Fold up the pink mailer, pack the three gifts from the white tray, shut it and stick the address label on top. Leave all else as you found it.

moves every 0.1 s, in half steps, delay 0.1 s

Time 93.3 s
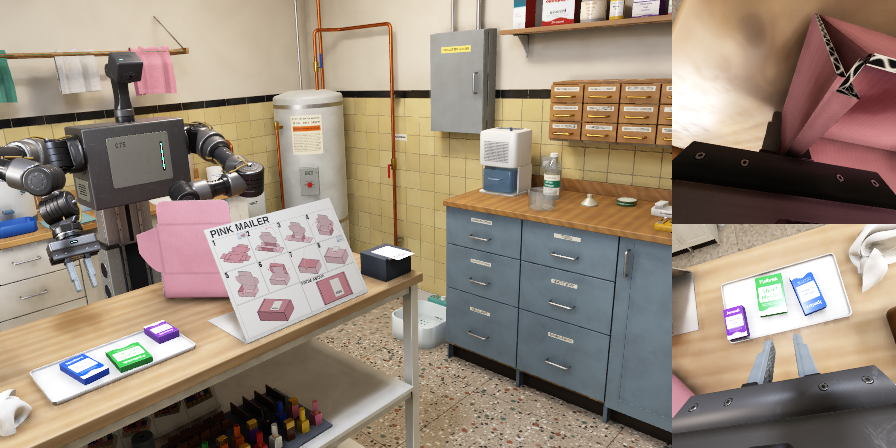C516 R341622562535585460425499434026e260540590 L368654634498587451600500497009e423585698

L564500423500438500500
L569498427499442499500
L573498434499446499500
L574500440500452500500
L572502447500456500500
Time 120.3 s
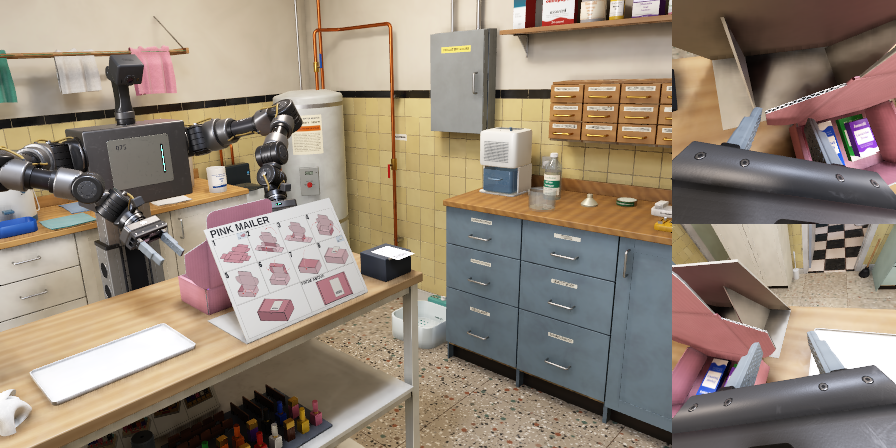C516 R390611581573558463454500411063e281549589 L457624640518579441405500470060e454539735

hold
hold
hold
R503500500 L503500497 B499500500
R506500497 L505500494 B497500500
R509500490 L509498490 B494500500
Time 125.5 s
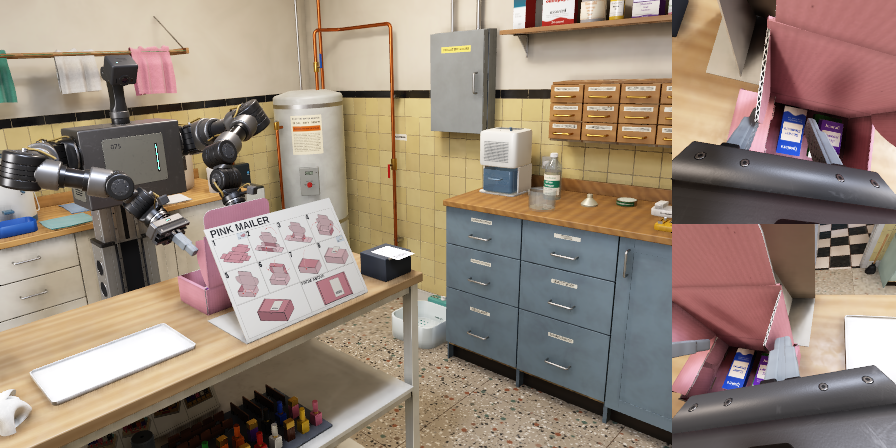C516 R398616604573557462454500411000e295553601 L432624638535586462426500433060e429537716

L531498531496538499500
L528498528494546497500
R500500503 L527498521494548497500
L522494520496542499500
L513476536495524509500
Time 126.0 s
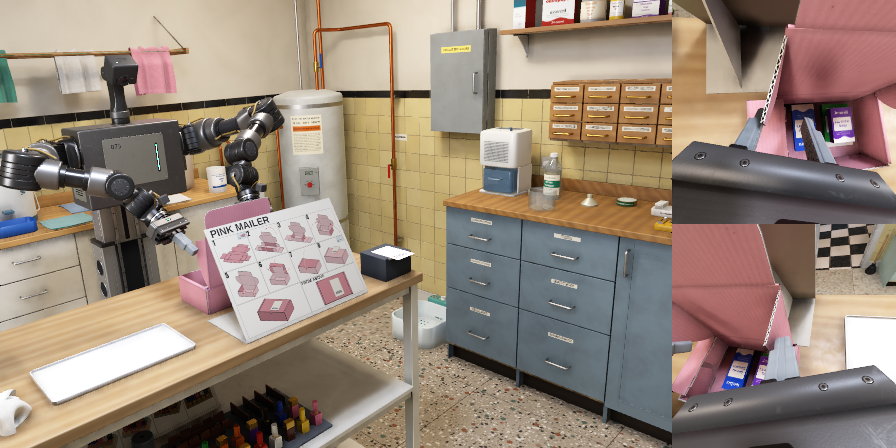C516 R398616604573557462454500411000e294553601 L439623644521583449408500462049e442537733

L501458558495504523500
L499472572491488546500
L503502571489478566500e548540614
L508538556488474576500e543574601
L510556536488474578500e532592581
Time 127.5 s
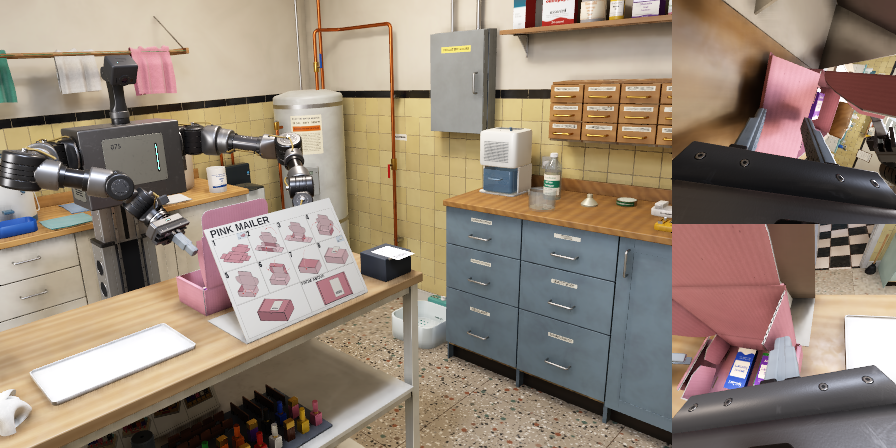C516 R398616604573557462454500411000e294553601 L445643658459560432454422458049e454571761

L504490498499502504500
L510484501496504507500
L516496506493504510500
L513516509495502509500
L504528504
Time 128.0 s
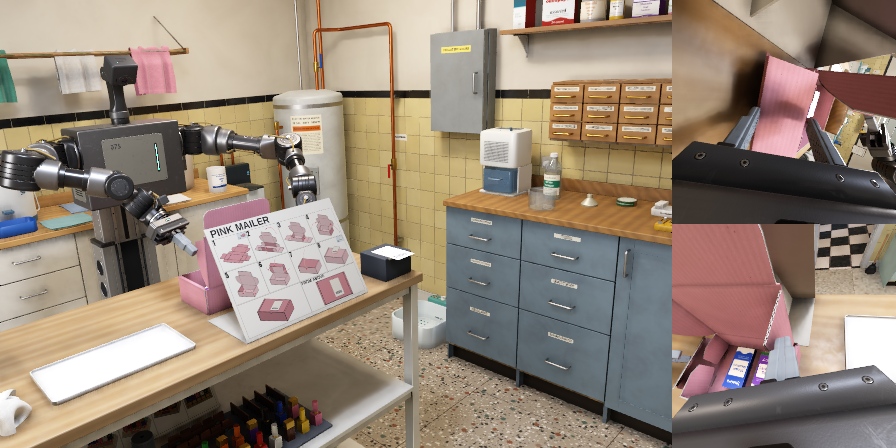C516 R398616604573557462454500411000e294553601 L447642659454556431457418461065e453573761

L496528496499500501500
L487522488
L482516484
L479506484
L485500489
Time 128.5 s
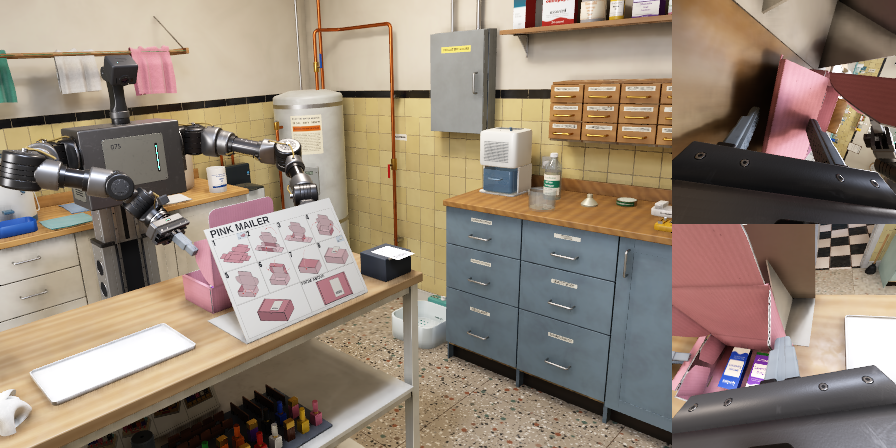C516 R398616604573557462454500411000e294553601 L445647657453555431459417462066e452577759

L490500493
hold
L497502497
hold
hold
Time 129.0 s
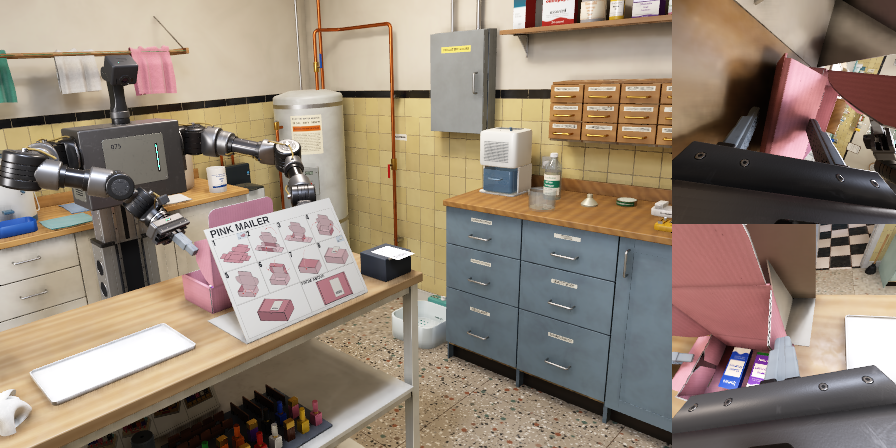C516 R398616604573557462454500411000e294553601 L443647656453555430459417462065e452577758

L500500500500500500484
L504488504
L509474508501498499500
L501464501504496493500
L488462489507496490500
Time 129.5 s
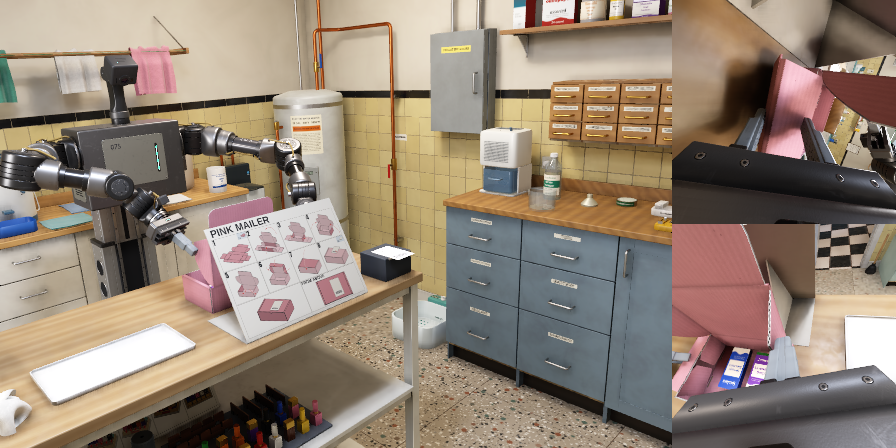C516 R398616604573557462454500411000e294553601 L444644657454555430459417462049e453576760

L475466477505498491500
L470474473505498494500
L467486470504498493500
L469498472507498490500
L475506477514494475500
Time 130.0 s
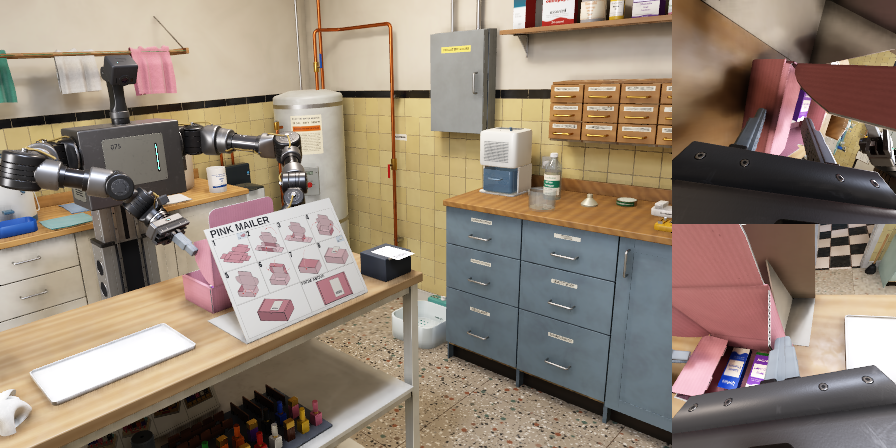C516 R398616604573557462454500411000e294553601 L438638651460562432454423457049e453569757

L482514484522488458500e490446448
L487518491527486443500
L490524493530486438500
L493530496528488436500
L494538497528492436500
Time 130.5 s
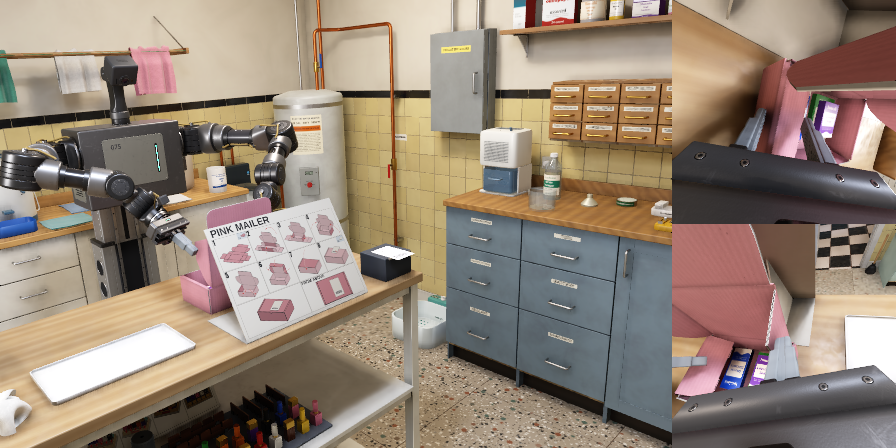C516 R398616604573557462454500411000e294553601 L435642648496583444434456439049e450558744

L496544499534496442500
L499544499534498450500
L512534508527498468500
L524522522
L524510522
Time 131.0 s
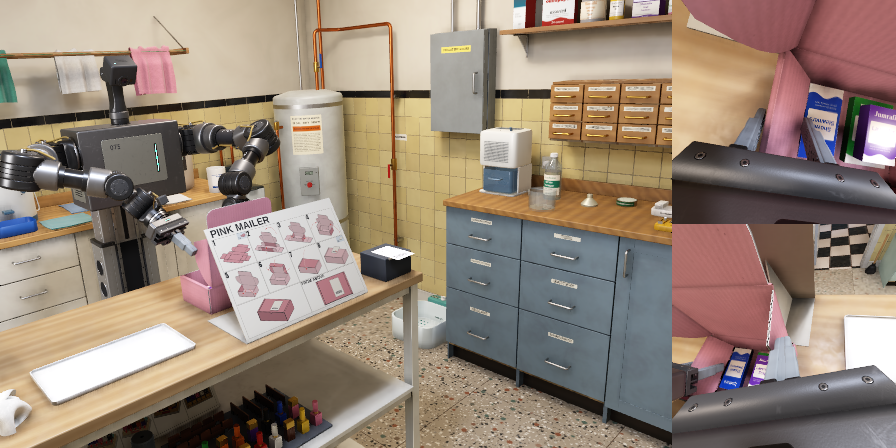C516 R398616603573557462454500411000e294553601 L435651648531588465427499432049e435555720

hold
hold
hold
hold
hold
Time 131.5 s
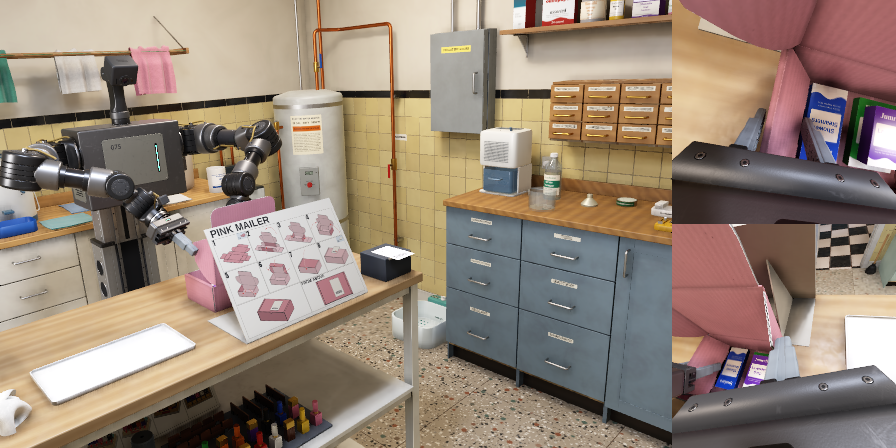C516 R398616604573557462454500411000e294553601 L437652650532588466427500432049e436555721

hold
L502500504
hold
hold
L500500500
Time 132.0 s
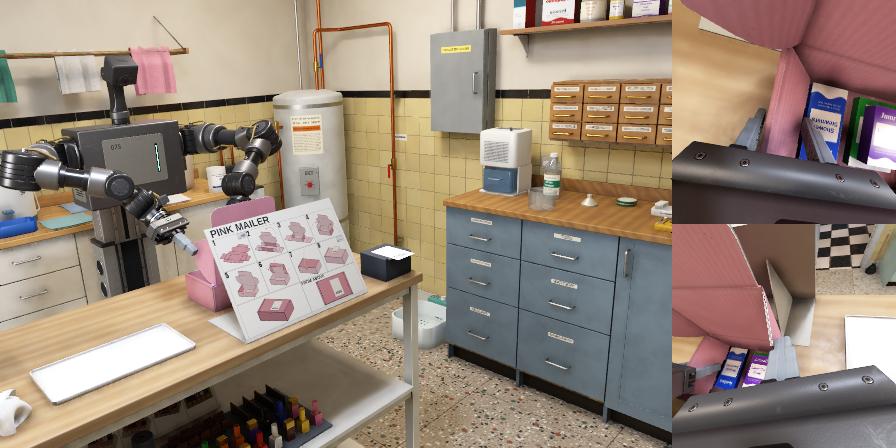C516 R398616604573557462454500411000e294553601 L437652651532588466427500432049e436555721

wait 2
L501500501500500500460
L501500501500500500460
L503500503500500500460
L501500501500500500465
hold
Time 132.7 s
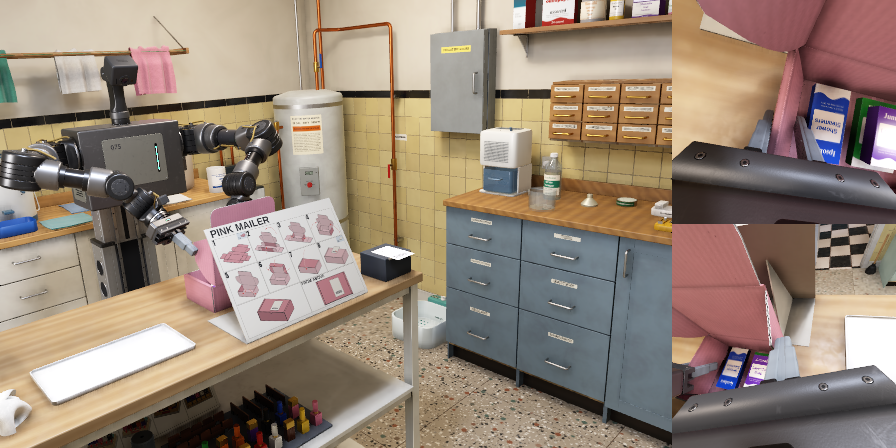C516 R398616604573557462454500411000e294553601 L438652651531588465427499432022e437555721

L497500497
hold
L499502499
L500508500
L500514500e498506496
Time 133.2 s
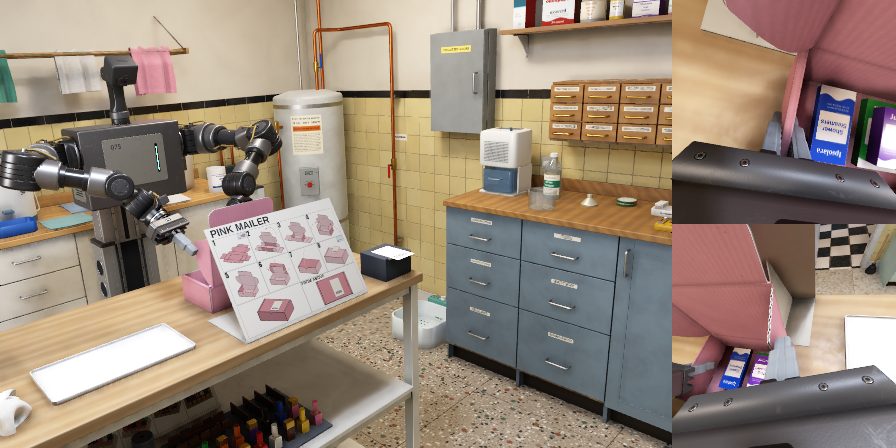C516 R398616604573557462454500411000e294553601 L438652651532588466427500432008e437555721

L500520500e497508492
L500526500e497512494
L500528500e500518497
L500530500
L500532500
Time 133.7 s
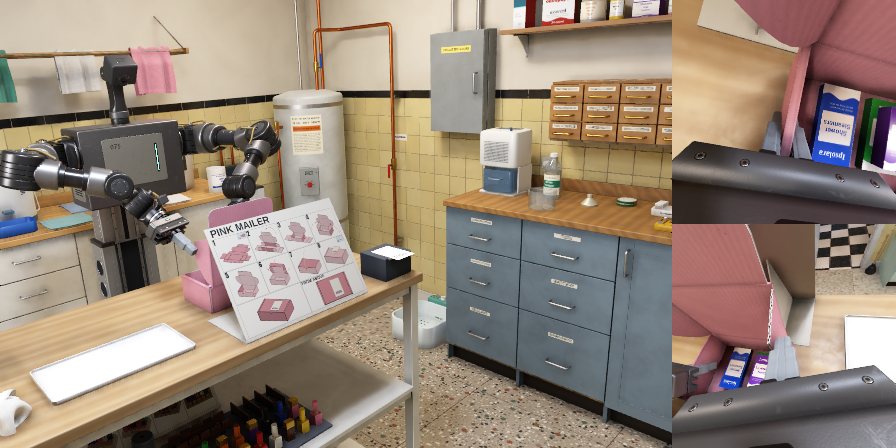C516 R398616604573557462454500411000e294553601 L438654651532588465427500432009e436556720

L500534500
L500538500
L500540500
L501544499
L501546499
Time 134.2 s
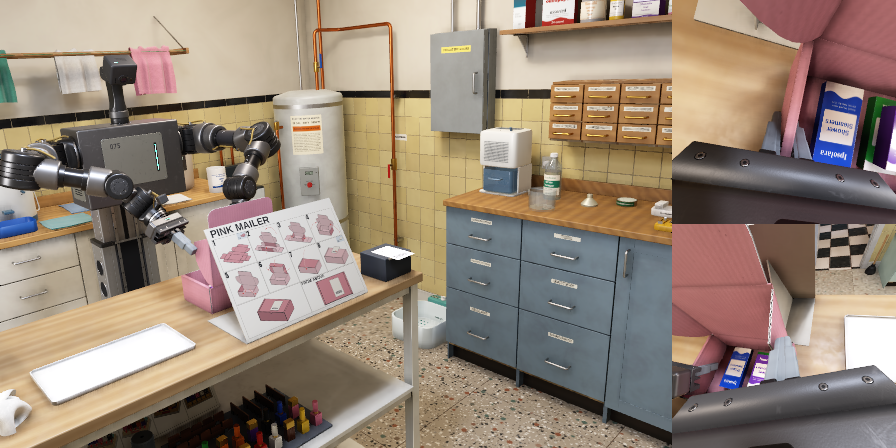C516 R398616604573557462454500411000e294553601 L437655651530590467427500432009e436557720

hold
hold
hold
hold
L504530496493502493540
L504520496493502493540
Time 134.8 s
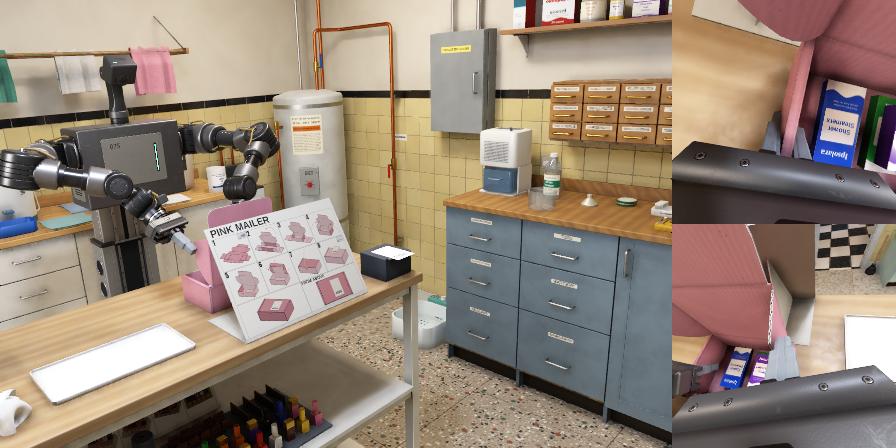C516 R398616604573557462454500411000e294553601 L437656652529590469427500432009e436557720

L504512496493502493540
L503498500491500492535
L491466513
L477428528
L473390535494506495500
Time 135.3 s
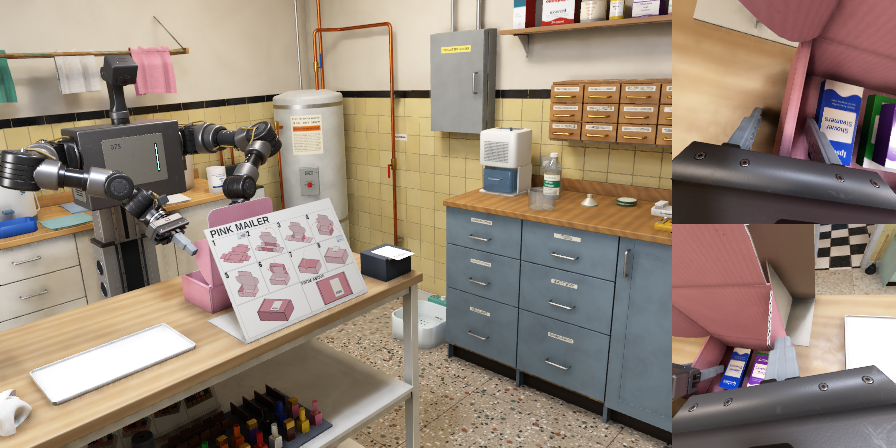C516 R398616604573557462454500411000e294553601 L436654652530589467427500432059e436555721

L482374535494516495500e518404549
L514374518491534495500e532412581
L547384496487550494500e542434603
L565422470487554494500
L566460452487548494500
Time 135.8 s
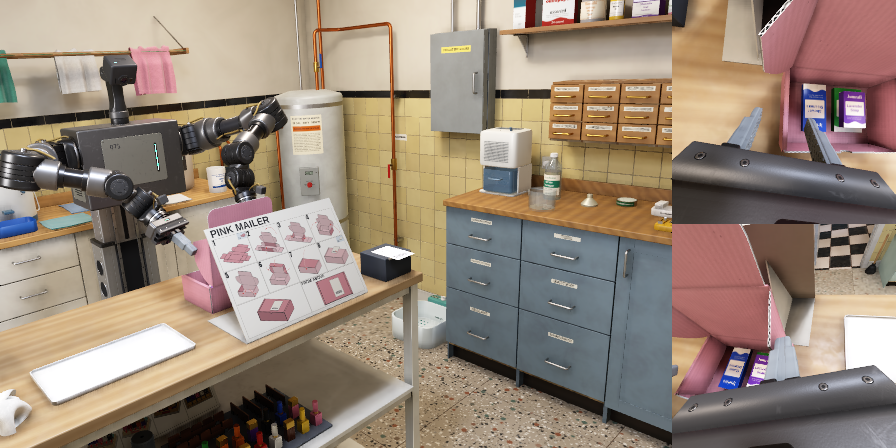C516 R398616604573557462454500411000e294553601 L438623657525585453412499452059e445535741

L544500448493530496500
L522522458
L504522474
L500510492499500499500
L500500500
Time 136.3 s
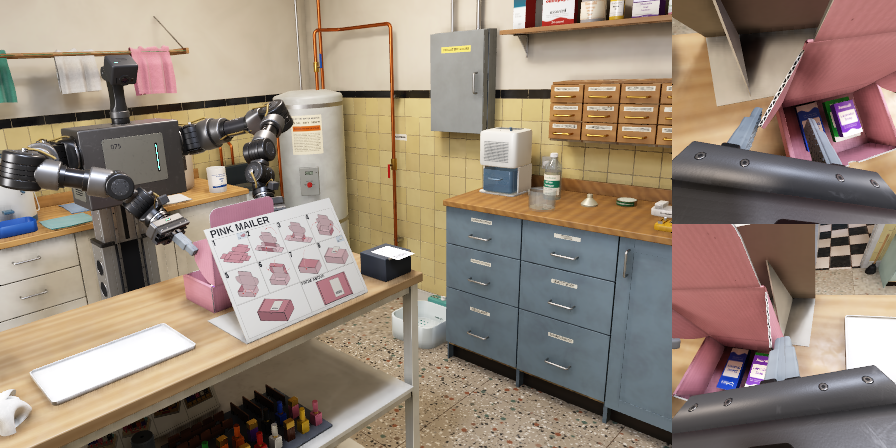C516 R398616604573557462454500411000e294553601 L446624647518582446405500469059e446540740

hold
hold
hold
L497500500
L487500502501500501500
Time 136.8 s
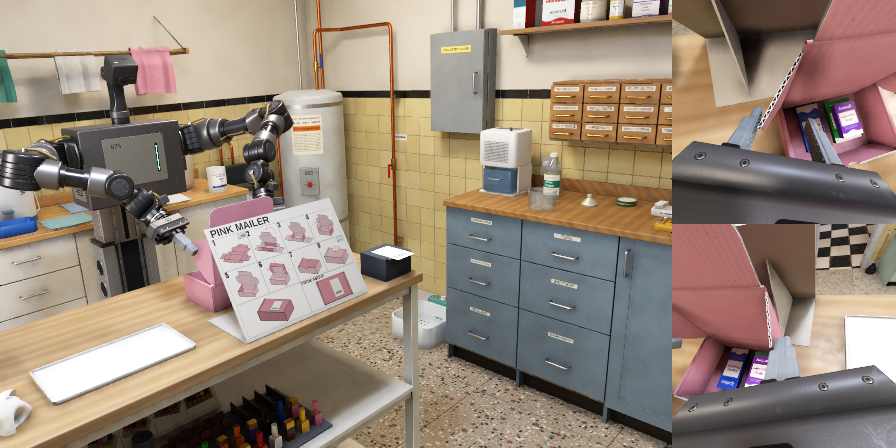C516 R398616604573557462454500411000e294553601 L446624647518582445405500469059e446540740

L476500503503496503500
R501500501 L469500499504488501500
R503500503 L471500493504478501500
R504500504500498500500 L472500486504468501500
R507500507 L476500481506460503500
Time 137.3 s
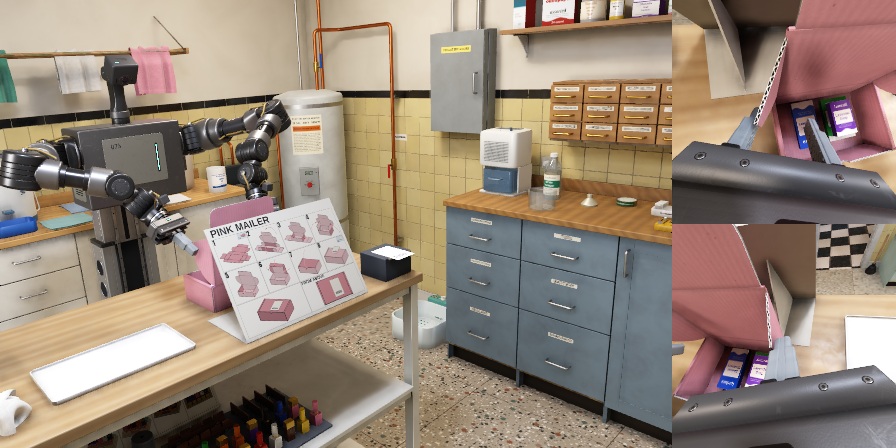C516 R399616604573557462454500411000e295553601 L440624647522583449409499459059e442538733

R510502509500498500500 L478502480506458503500
R510502509 L480502477503460503500
R509502508500498500500 L483502480501468501500
R507500507 L486502482501478501500
R506500505 L491502489
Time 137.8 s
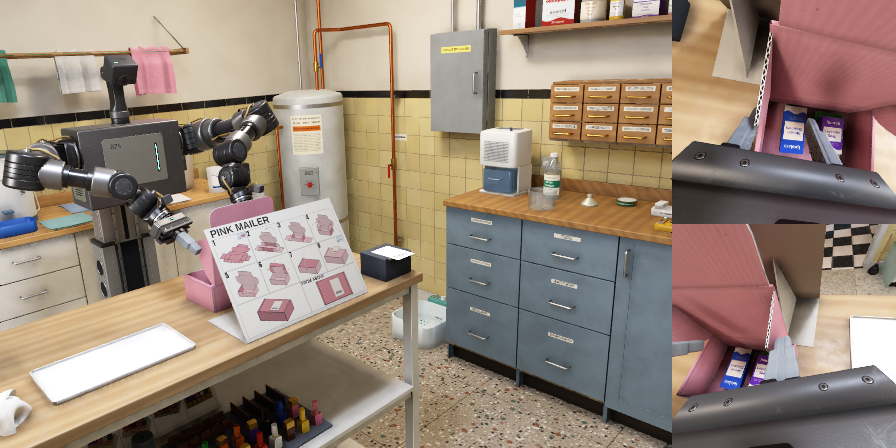C516 R400616606573557463455500411000e297553601 L436624642534585460424499435060e434538721

L494502495501496501500
L499500499
Le496492499
hold
L500500500
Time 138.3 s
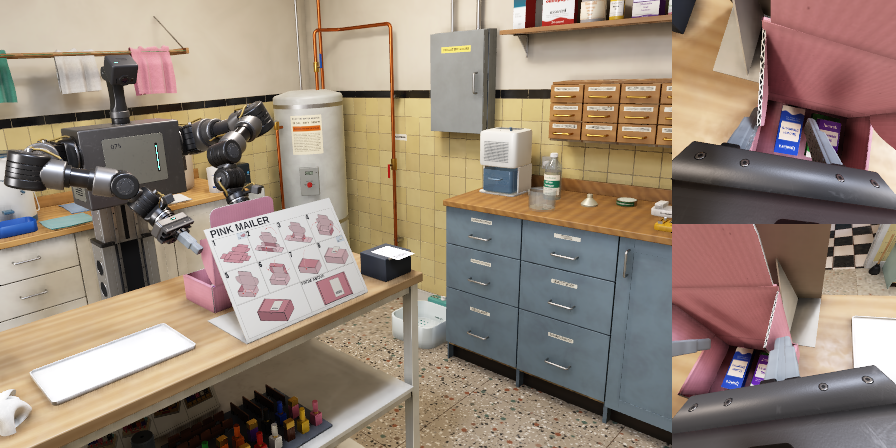C516 R401616607573557464456500410000e297553602 L435624641535586463428499431060e431538718

hold
L504500504500500500460
L512500511501500501460
L518500516501502501460
L518502519501502501460
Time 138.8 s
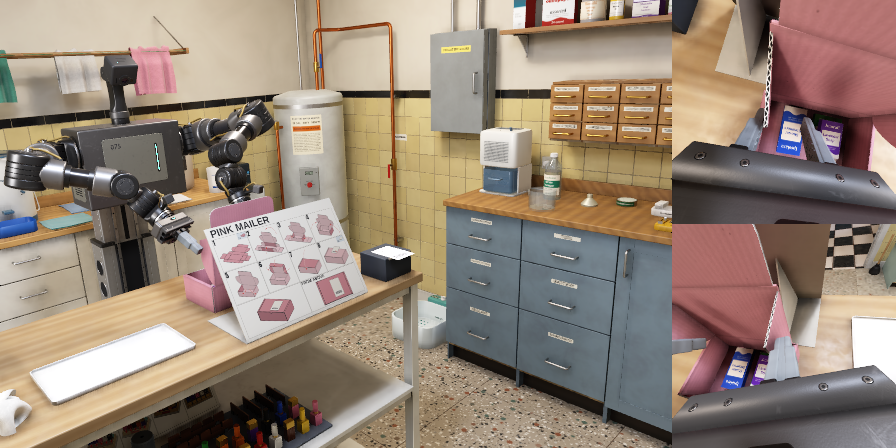C516 R401616606573557464456500410000e297553602 L436624642535586463428500431041e431538719

L519502520501502501465
L519502520
R499502501 L515500513500500503500
L509500508
R497504506 L502502504499500499500
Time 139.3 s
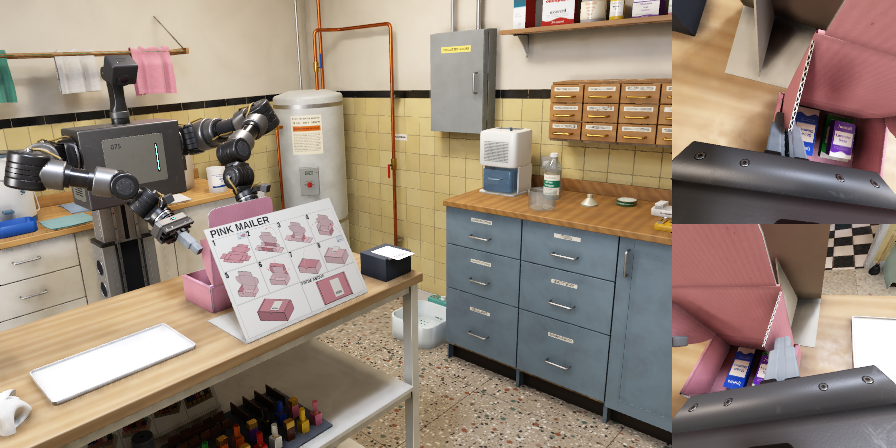C516 R401616606573557464455500410000e297553602 L441624646534587464427500431002e435537723

R493506510 L496506507491500492500
R487512515 L492512509484500485500
R484516518 L489516512478500480500
R481520521 L488520513475500477500
R481522521 L487522515472500474500
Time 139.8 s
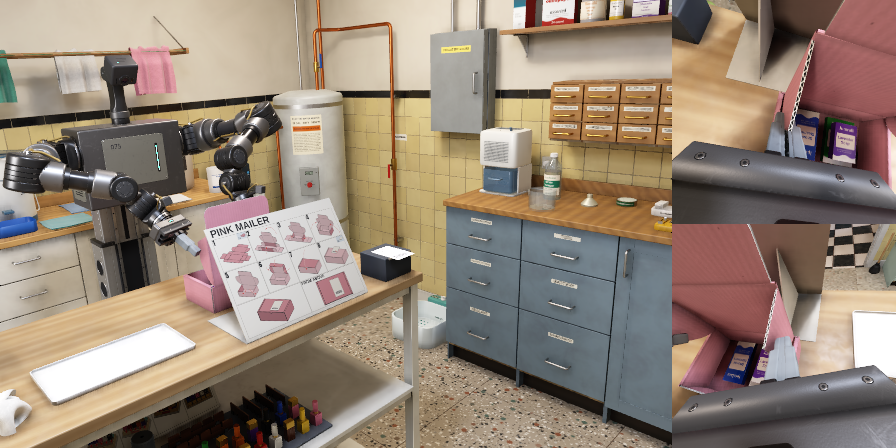C516 R398619610573557464456500410000e296555601 L439627649545575452427500431001e437541725

R481524521 L486524512472500472500
R480528522 L486528512470500470500e486546471
R481530521 L486528512470500470500
R484530518 L488526510473500473500
R489524512 L490520505479502481500
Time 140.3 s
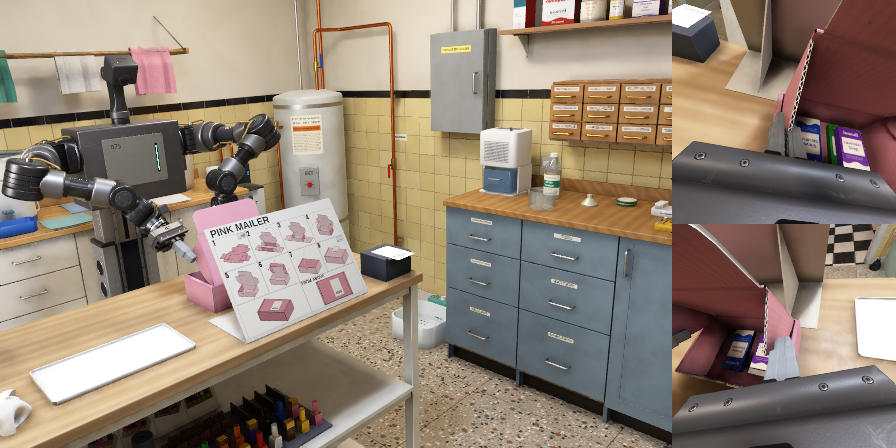C516 R393626615573557463455500411000e295560601 L436633652561548437428500431002e435553719

L494512500488502489500
hold
hold
hold
R483482492513518498540e504478504
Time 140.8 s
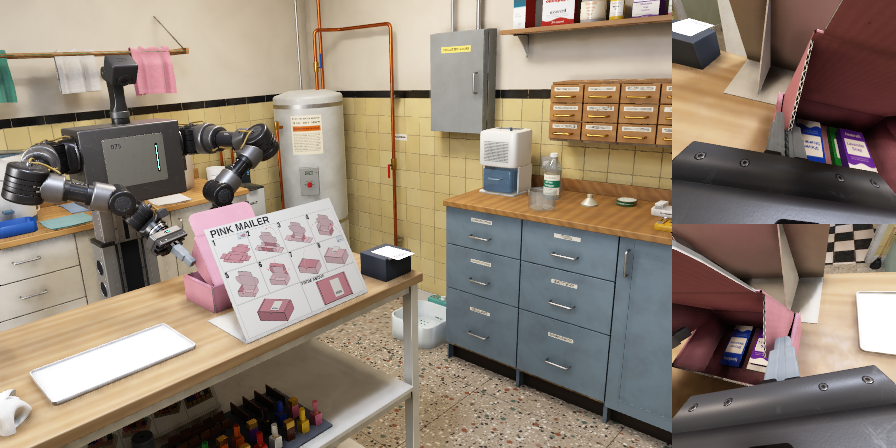C516 R393628615573558464456500410000e295561601 L436634652563542434428500431001e434558718

R464466483527538497540e512460505
R461450478537554495540e527446511
R466448475541560497540e541436518
R480448477542564498539
R492450479542566498500e554426533
